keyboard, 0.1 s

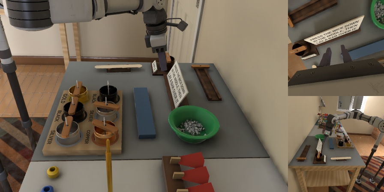R 89 416 793, 25 97 -2, -7 0 -100, 32. Base. Camera 529, 3 57 82, 100 -5 0

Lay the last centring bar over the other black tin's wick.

> d17 f2 w17 q1
